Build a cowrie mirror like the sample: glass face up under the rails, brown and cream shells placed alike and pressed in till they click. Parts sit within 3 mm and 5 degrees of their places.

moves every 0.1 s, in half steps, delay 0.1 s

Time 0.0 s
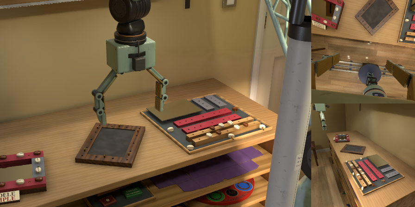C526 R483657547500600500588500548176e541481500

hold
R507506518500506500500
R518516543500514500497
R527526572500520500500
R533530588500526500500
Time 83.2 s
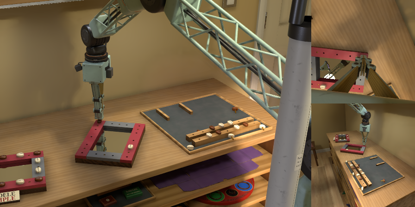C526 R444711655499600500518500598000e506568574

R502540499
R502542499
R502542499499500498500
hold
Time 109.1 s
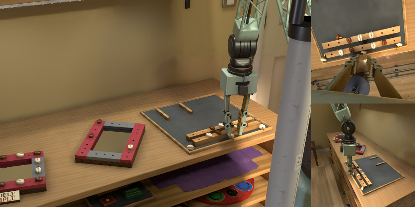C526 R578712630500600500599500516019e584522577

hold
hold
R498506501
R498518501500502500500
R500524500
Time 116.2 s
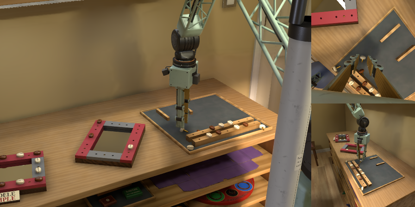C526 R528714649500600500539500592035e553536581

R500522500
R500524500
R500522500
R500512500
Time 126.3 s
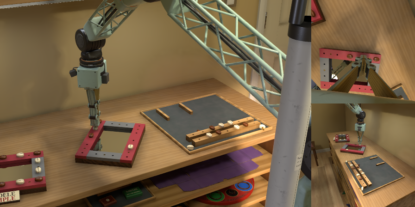C526 R441710641500600500518500598000e504559566

R500536500
R500540500
R500542500
hold
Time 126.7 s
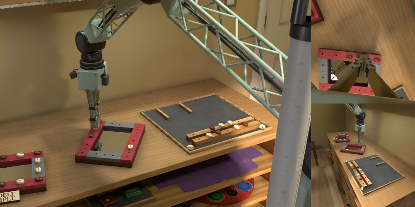C526 R441712641500600500518500598000e503560567

hold
R502518499
R506496500500502500500
R530484501500510500500
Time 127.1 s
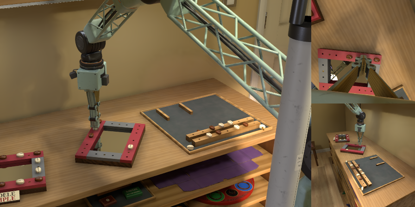C526 R441711641500600500519500598000e504559567

R558476503500520500508
R585480504500530500500
R603492504500534500510
R610500506500538500500
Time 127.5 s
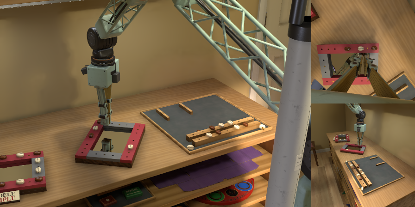C526 R458708642499600501537499593010e513549568

R612500505497538500504
R609498505496538498500
R610498506497538497504
R612498505500538497500
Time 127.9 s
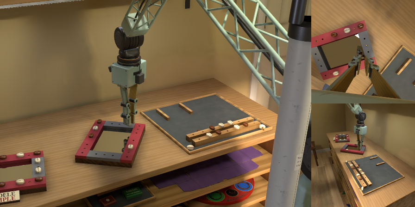C526 R481708643499600500562501579018e526541571

R612502505500536497504
R612500505497538497500
R609500505497538497505
R609500505497538497500
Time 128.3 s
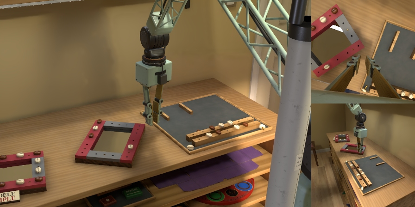C526 R504708644499600501581501558027e540535574

R609498505499536498503
R610500506497536497500
R612502505499538496504
R607500506499538496500
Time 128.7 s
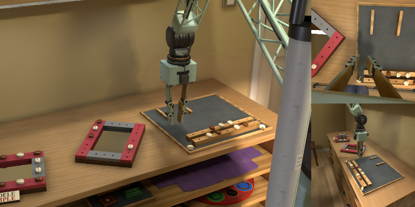C526 R528708646499600500594501534033e554531577

R599500505500534497500
R574504503500524497500
R544508502500514497500
R518510500499506496500
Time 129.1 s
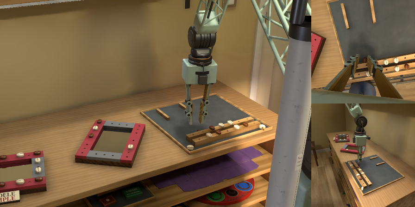C526 R544709647498600501599501516034e564529579

R506510500
R500508500499500498500
hold
R500502500
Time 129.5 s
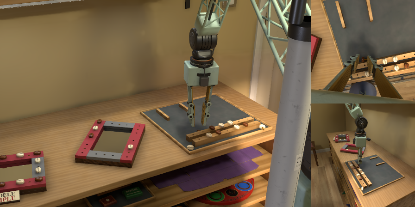C526 R545710647499600500599501515034e564530580

hold
hold
hold
R500500500502500499488
hold
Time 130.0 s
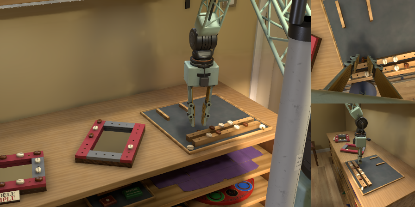C526 R544711647500600500599500515034e563531580

R499500498500500500500
hold
R500500500
hold
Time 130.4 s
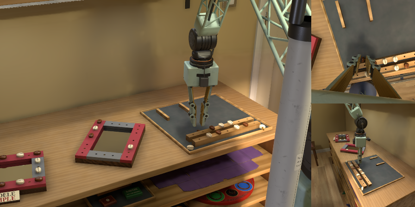C526 R544711647500600500599500515022e563531580

R500502500
R500510500500498500500
R498520501500496500500
R498524501
R500522500
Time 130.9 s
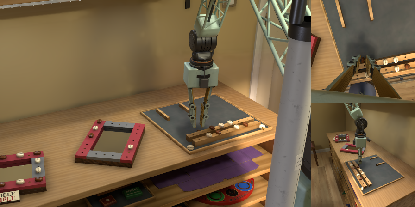C526 R544713647500600500599500517022e563533582

R500520500
R500518500
R500510500
hold
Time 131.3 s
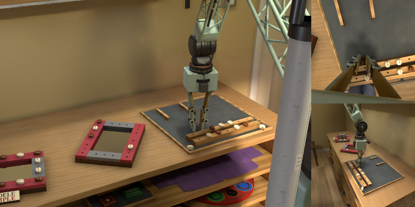C526 R544717647500600500599500517021e562535583

hold
R500500500500500500486
hold
hold
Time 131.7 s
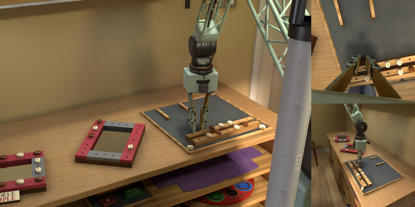C526 R544717647500600500599500517015e562535583

hold
hold
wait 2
R500502500500500500490
hold
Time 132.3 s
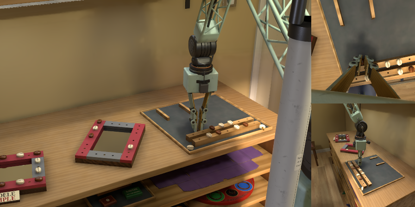C526 R544717647500600500599500517011e562535583

hold
hold
hold
R500480500
R496460501
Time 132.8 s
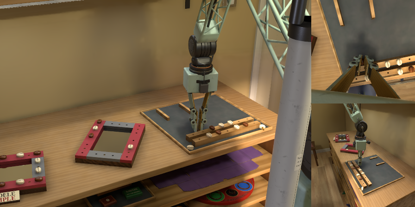C526 R544717647500600500599500517010e563534582

R475446508504500502500
R452456517507502502500
R430484525510502499500
R424516528513502500500
